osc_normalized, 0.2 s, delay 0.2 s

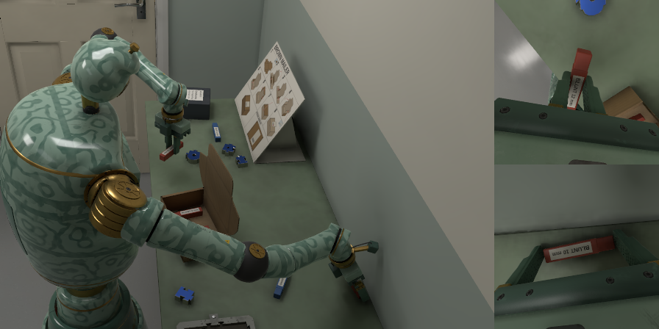R 688 -348 16, 46 -6 -88, -11 -99 1, 109. L 355 278 116, 0 0 -100, 53 -85 0, 20. Base. Camera -109 -1146 1245, 36 70 -62, 91 -41 8

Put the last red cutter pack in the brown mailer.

[-0.001, -0.001, 0.009, 0.005, -0.003, -0.004, -0.72, -0.024, -0.289, -0.002, -0.012, 0.002, -0.173, 0.72, 0.000, 0.000, 0.000]
